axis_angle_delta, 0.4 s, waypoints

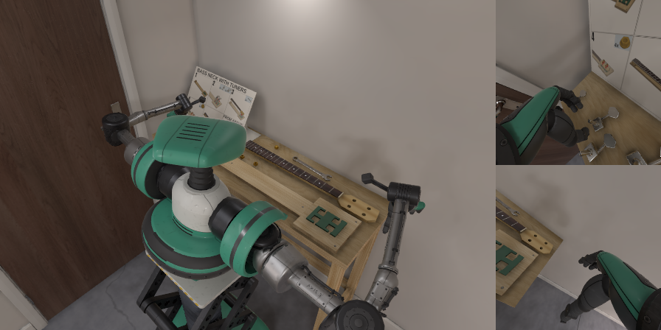R 421 -423 1106, 1 0 -100, 100 0 1, 96, tips 15 -12 123, 21 106 124, 4 106 125, -13 107 122, -28 104 102. L 421 632 938, -1 1 -100, -18 -98 0, 39, tips 15 -20 124, 24 -74 125, 6 -74 125, -10 -41 66, -22 -39 60. Base. Camera -363 -555 1890, 55 52 -65, 68 -73 0

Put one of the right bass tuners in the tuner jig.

right position: 0.0 0.0 0.0; thumb: 0.0 0.0 0.0; index: 0.0 0.0 0.0; middle: 0.0 0.0 0.0; ring: 0.0 0.0 0.0; little: 0.0 0.0 0.0
left position: 0.7 -1.1 -6.9; rotation: -0.10 0.07 -0.99 2.3; gripper: 4.0; thumb: 0.0 0.0 0.0; index: 0.0 0.0 0.0; middle: 0.0 0.0 0.0; ring: 0.0 0.0 -0.1; little: 0.0 0.0 0.0
base: 0.0 0.0 0.0
